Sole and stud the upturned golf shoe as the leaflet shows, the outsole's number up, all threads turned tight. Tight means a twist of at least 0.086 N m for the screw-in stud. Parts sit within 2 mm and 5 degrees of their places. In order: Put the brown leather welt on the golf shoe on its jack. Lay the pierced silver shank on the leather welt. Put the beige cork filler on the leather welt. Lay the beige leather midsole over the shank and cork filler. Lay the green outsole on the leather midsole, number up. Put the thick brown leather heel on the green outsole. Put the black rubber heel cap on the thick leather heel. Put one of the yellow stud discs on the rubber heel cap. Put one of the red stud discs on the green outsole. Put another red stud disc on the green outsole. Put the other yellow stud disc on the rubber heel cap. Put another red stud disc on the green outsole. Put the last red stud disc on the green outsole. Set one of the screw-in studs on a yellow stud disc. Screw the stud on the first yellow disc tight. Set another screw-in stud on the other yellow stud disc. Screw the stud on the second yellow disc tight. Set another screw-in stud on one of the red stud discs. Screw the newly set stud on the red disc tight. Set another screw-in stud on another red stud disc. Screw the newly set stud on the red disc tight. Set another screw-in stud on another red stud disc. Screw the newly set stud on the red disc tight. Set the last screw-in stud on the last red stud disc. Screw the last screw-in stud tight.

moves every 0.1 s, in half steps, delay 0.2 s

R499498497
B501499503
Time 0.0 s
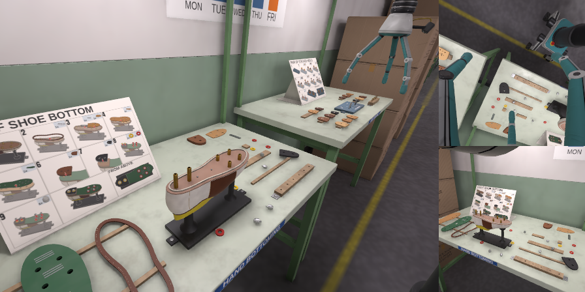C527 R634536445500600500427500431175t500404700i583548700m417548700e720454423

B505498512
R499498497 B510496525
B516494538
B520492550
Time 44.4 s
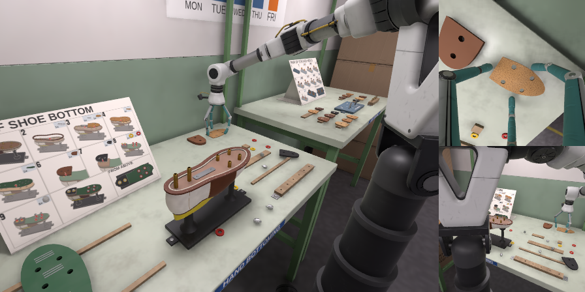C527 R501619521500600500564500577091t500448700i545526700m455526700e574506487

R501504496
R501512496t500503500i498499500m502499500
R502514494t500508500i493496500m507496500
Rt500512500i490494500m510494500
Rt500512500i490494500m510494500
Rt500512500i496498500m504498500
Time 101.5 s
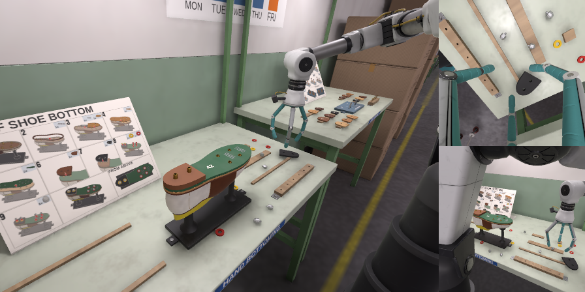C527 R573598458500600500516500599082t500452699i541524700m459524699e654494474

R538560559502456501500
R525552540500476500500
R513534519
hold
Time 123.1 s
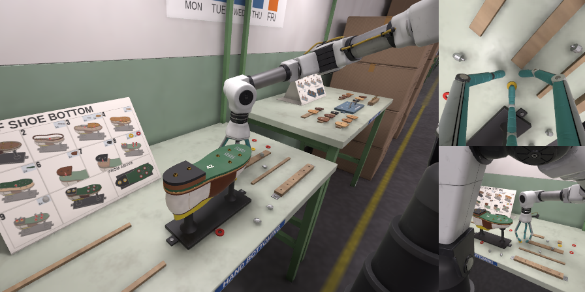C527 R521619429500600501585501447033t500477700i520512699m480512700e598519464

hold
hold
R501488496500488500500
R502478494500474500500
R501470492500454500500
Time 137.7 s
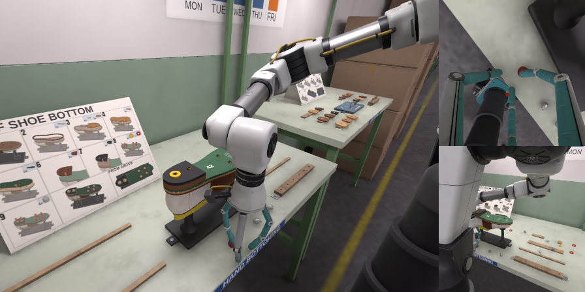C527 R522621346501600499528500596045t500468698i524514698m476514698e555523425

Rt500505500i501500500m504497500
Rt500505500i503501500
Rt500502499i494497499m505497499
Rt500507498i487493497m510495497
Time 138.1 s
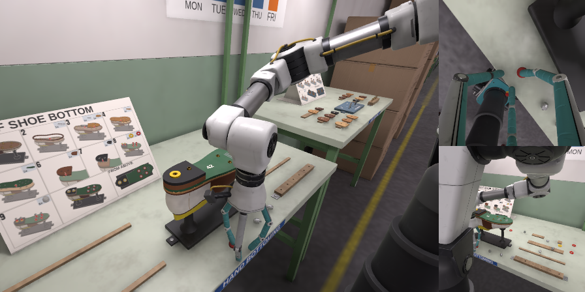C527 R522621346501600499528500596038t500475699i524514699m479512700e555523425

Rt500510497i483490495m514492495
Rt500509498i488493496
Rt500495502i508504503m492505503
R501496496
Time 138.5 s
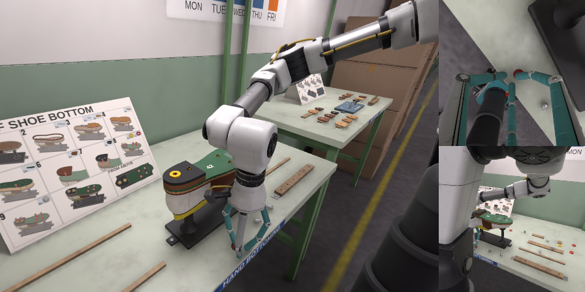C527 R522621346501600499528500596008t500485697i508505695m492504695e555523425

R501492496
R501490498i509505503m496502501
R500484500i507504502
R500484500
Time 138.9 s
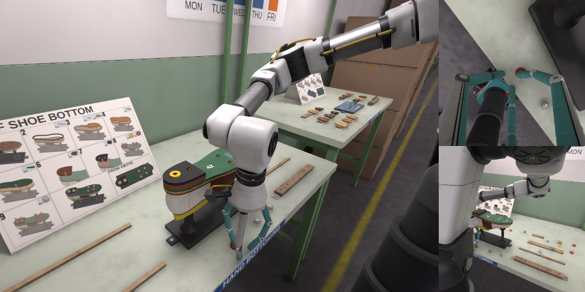C527 R522620346501600499528500596031t500477699i518511699m481511700e555522425

R501488498i500500499
Ri498499499
hold
hold
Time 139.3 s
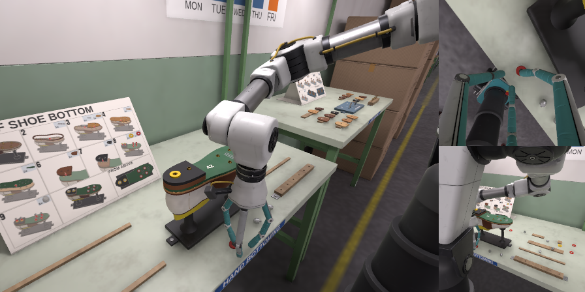C527 R522618346501600499528500596034t500477699i521512699m480511700e555521425

R499484497500488500500
R497472501500476500500
R489464509501460503500
R484470516501450503500
R481490521502444501500
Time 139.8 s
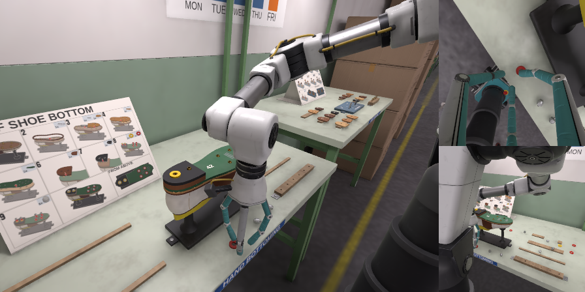C527 R521615347501600499517500599033t500477699i520512699m480511700e554519426

R481512519500444500500
R487530513500454500500
R494532506500466500500
R498524499502480501500
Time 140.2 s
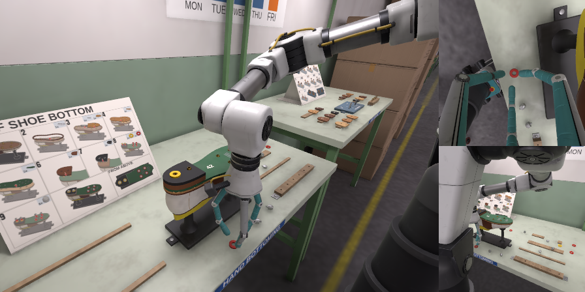C527 R518615350500600500488500599033t500477699i520512699m480511700e553516427

hold
hold
hold
hold
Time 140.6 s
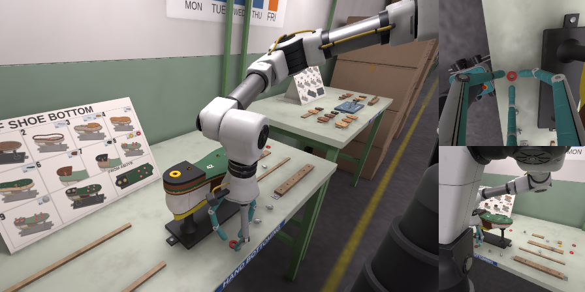C527 R517619351500600501477500597033t500477699i520512699m480511700e553517426

R501508498
R501516498t500502500i498499500m503498500
R503516499t500505500i496498500m505497500
hold
R501502498t500505500i496498500m505497500
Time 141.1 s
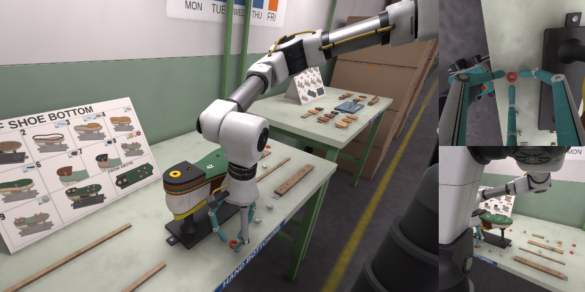C527 R517620351500600501477499597031t500478699i519511699m482511700e553518426

Rt500505500i496498500m505497500
Rt500505500
Rt500505500i496498500m505497500
Rt500502499i497498499m504498498
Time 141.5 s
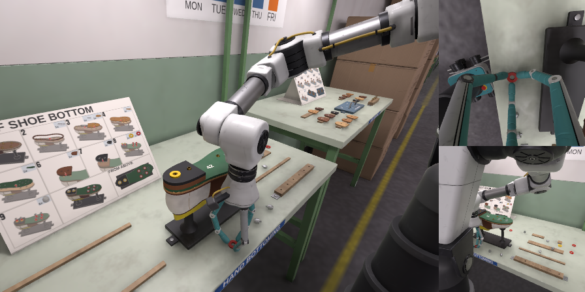C527 R517621351500600501477499597018t500485700i515509699m487507700e553518426

Rt500505498i493496498m508496497
R501494498t500504498
R501488498t500505499i493496498
R501482496
R501478496t500503499i496497498
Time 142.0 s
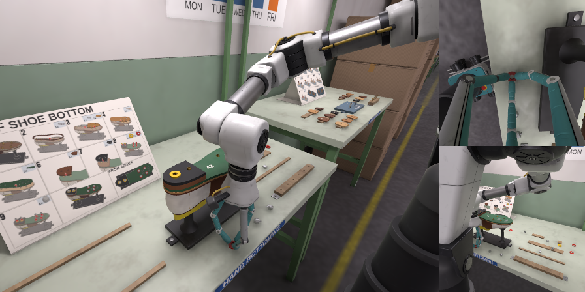C527 R517621351500600501477499597010t500488698i511507699m491505698e553518426

hold
R501490498
hold
hold
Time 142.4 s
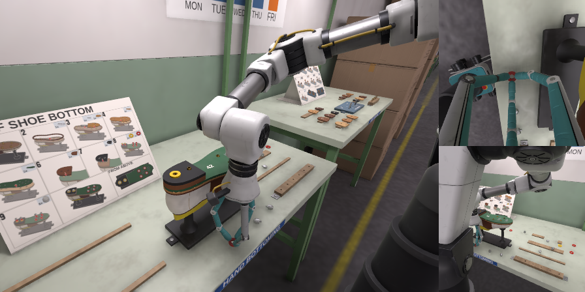C527 R517618351500600500477499597010t500488698i511507699m491505698e553517426

hold
R501476498
R500452500
R499418502
R501398504
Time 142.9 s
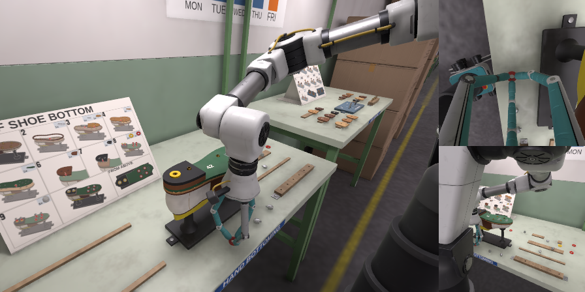C527 R517615351500600501477499597010t500488698i512507698m491505698e553515427

R501382509
R501376515
R498374527
R498376537
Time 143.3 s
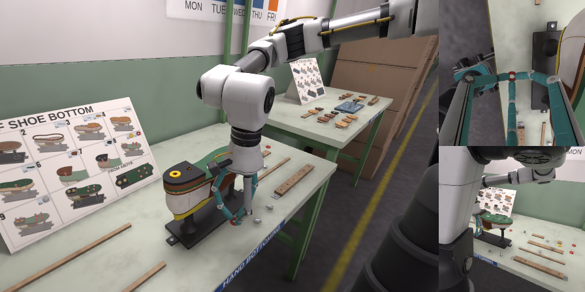C527 R517599352500600500477500597010t500488698i512507698m491505698e552508430

R497384556
R495396572
R493418592
R492442607
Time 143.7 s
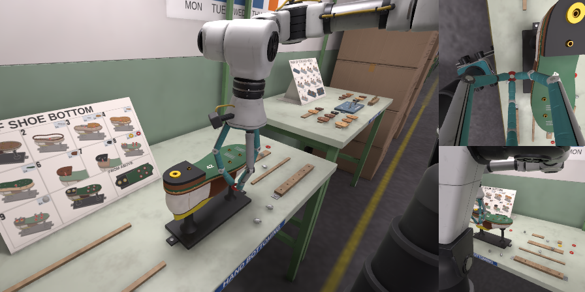C527 R517578360499600500477499597010t500488698i512507698m491505698e554496437

R491466619
R491484623
R493502620
R492514607
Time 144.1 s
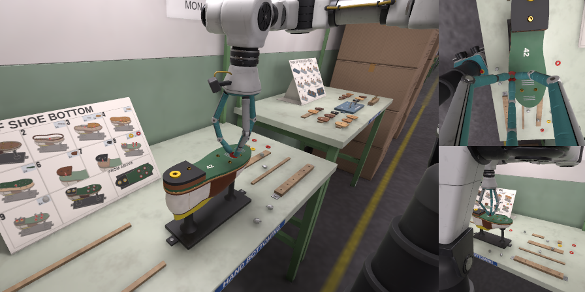C527 R515569378500600500477500597010t500488698i512507698m491505698e564489449

R495528574
R496538543
R499530515
R499516502
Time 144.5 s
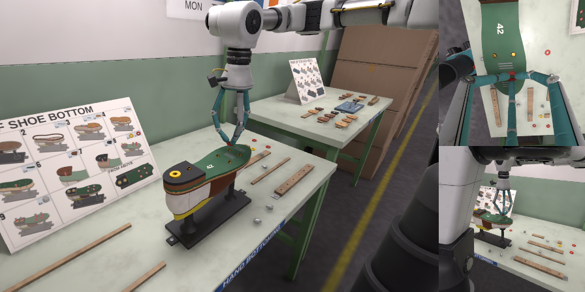C527 R514572396500600500477500597010t500488698i512507698m491505698e574489459

hold
hold
hold
R501500496
R499504496
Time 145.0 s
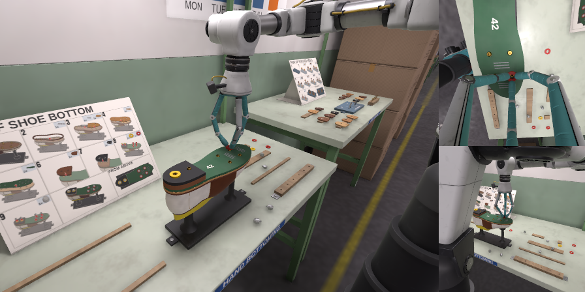C527 R514575397500600501477499597010t500488698i512507698m491505698e575491459

R499506496
R499508497
R501506498
R501506498
Rt500499500i499499499m500499499
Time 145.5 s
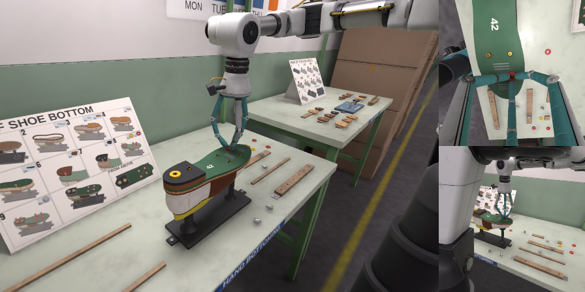C527 R513576397500600501477499597010t500488698i512507698m491505698e575492459

Rt500493500i504502500m494503500
Rt500489501i508504501m489506501
Rt500489502i508505502
Rt500495501i505503501
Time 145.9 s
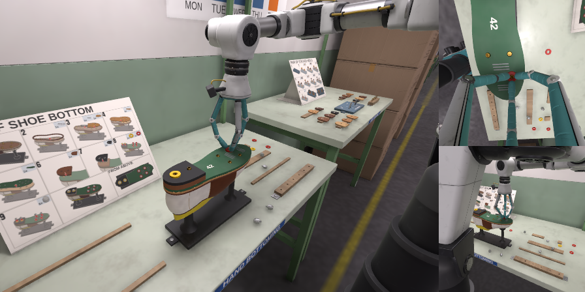C527 R513577397500600501477499597016t500484698i513507698m489506698e575492459

hold
hold
hold
R501476498
R495454503
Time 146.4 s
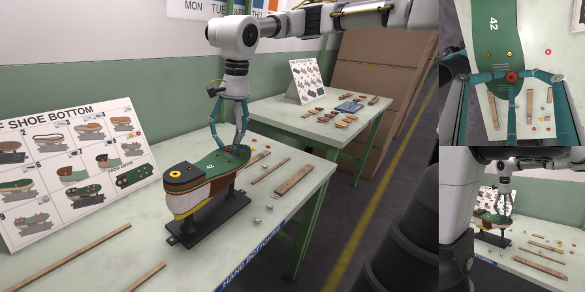C527 R513577397500600501477499597032t500477700i520511700m481511699e575492459

R469446517
R443458534
R417492549
R406528556
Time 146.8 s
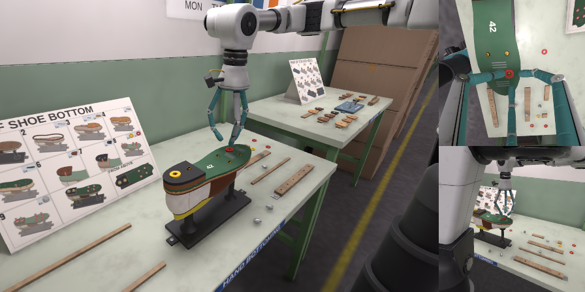C527 R511571399500600501477499597032t500477700i520511699m481511699e575490459

R408558556
R413578554
R424592547
R434604540
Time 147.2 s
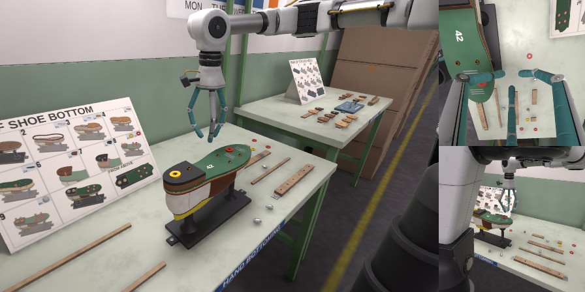C527 R493578409501600500477500597032t500477700i520511699m481511699e569493454

R450614530
R463620524
R474620515
R484614510
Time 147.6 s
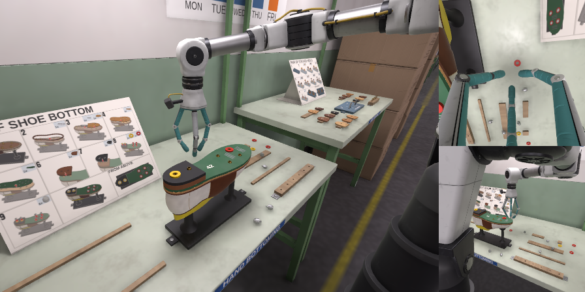C527 R483597416501600500477500597032t500477700i520511699m481511699e564503447

R491594503
R498572499
R501542498
hold
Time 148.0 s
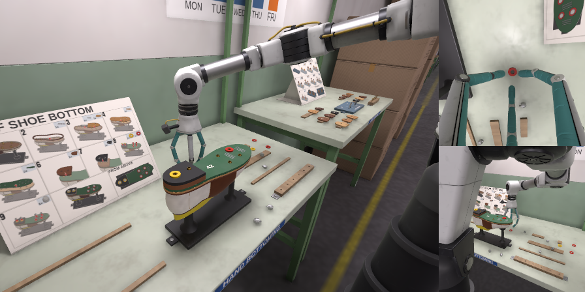C527 R481614417501600500477500597032t500477700i520511699m481511699e562512441

R501504498
hold
hold
R501506498
R501514498
